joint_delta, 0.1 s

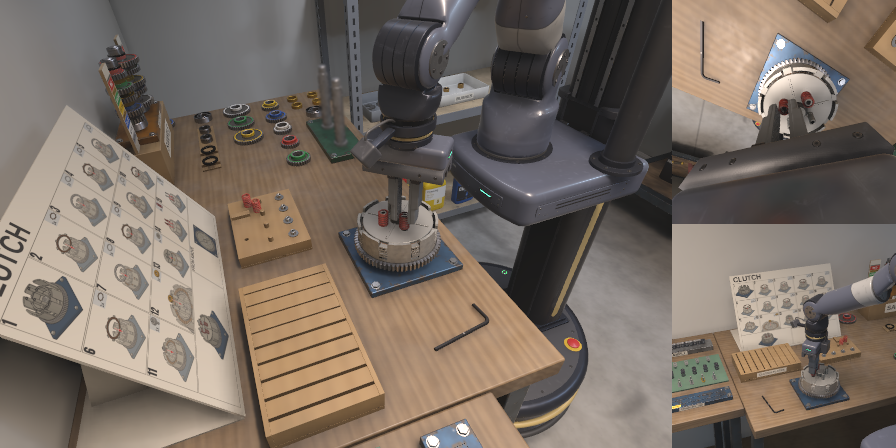R joints -30 29 94 0 57 -15, 419 210 983, 0 0 -100, 71 -70 0, 15. Torso joints 525. Base. Camera 635 631 1344, -20 -75 -63, -95 31 -8

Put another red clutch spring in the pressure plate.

R501505502500493499510 B500500500
